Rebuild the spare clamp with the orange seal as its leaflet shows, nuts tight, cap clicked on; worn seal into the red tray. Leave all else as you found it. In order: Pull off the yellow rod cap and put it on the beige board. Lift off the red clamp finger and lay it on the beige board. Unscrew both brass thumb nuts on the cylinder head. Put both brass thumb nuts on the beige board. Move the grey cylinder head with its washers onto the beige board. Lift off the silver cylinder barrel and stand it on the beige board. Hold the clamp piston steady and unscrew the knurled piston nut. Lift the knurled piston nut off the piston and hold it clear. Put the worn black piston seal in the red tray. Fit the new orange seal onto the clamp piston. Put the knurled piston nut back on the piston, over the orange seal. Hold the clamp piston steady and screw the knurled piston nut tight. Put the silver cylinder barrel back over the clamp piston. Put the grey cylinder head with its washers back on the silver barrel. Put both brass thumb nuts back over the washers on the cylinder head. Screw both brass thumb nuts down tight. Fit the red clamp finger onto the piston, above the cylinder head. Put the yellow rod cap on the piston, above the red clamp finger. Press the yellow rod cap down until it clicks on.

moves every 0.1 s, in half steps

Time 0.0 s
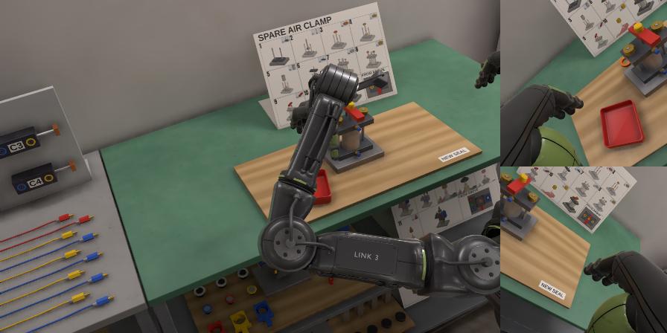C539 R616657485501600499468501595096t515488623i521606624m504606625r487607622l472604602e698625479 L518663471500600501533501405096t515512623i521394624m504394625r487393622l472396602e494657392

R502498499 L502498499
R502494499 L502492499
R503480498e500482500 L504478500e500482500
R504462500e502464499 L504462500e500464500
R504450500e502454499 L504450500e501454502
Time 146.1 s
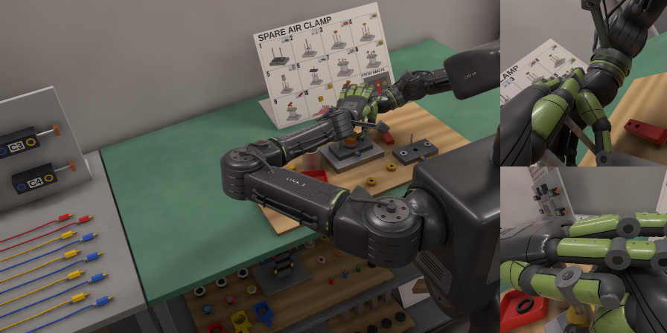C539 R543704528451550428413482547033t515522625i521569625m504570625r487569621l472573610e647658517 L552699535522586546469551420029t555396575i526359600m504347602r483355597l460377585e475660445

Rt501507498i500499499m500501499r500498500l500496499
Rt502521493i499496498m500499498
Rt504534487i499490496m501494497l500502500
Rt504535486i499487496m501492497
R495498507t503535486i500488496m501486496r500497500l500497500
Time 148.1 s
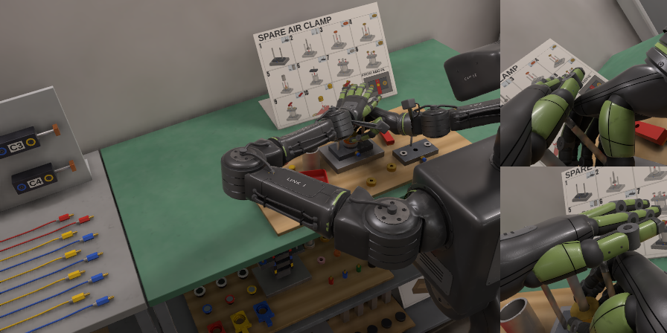C539 R542704526414550491479481596023t516528623i521560623m504572626r487567622l472567609e665681510 L552699535522586546469550419029t555396575i526359600m504347602r483355597l460377585e475660446

R505502509500516500500
hold
hold
R499500504500500500500
hold
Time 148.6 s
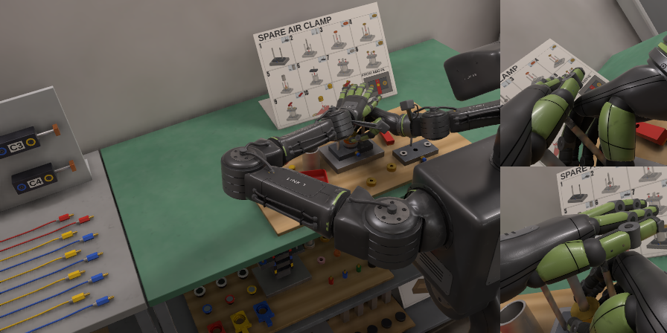C539 R542704526414551493481481596023t515528623i521560623m504573626r487567622l472567609e664682510 L552699536522586546469550420029t555396575i526359600m504347602r483355597l460377585e475660446

Rt501532487m500483493
hold
R501502503t501528490i499493498m501485495r501495498
Rt500512497i500497499m501494498r501498499
Rt500499500i500501500m500501500r500501500l500501500
Rt500497500i500502500m500503500r500503500l500503500
Rt500496500i500504500m500504500r500505500l500505500
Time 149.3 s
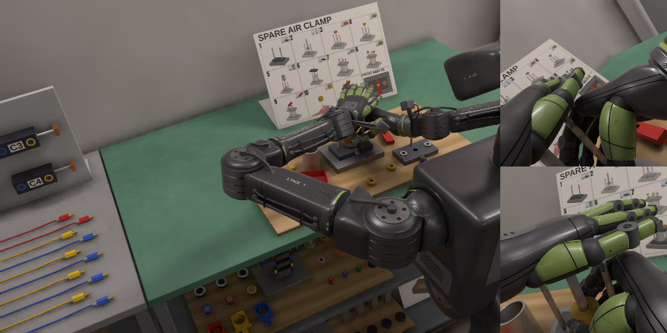C539 R542704526414550493481481596027t516526623i521562623m504574626r487569621l472568609e664682509 L552699535522586546469551420029t555396575i526359600m504347602r483355597l460377585e475660445

Rt499489500i500512501m500509499r500510500l500512500
Rt499489500i500516501m500504499r500508500
Rt500493501i500511502m500499500r500504500
Rt500499501i500504501
Rm500498500
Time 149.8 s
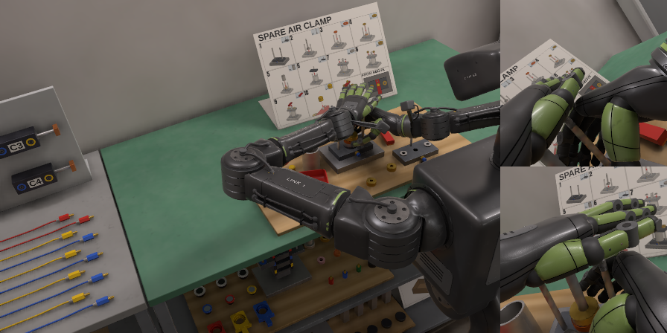C539 R542704526414550494482481597047t515515624i521577625m504578626r487578621l472580609e664683509 L552699535522586546469551420029t555396575i526359600m504347602r483355597l460377585e475660445

hold
R499500504
hold
L500544500
L501528498
L501508496
L501480496
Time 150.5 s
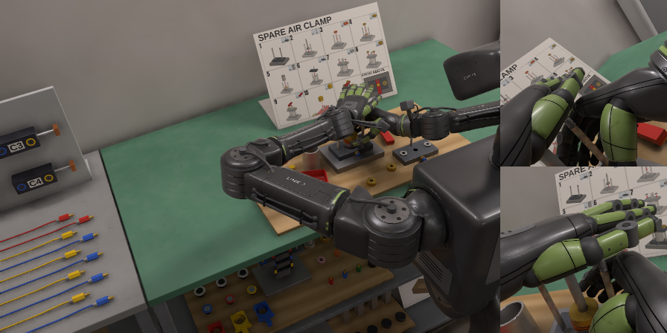C539 R542704527414550494482481597046t515516625i521577625m504578625r487578621l472580609e664683509 L552698535523587544469550419029t555396575i526359600m504347602r483355597l460377585e475659445

R501498498 L498452495504498491500
R515490500500504500500 L476436486505496493500
R535480505 L449440471504496495500e470458451
R545474507500502500500 L426456464
R546470508 L414472461
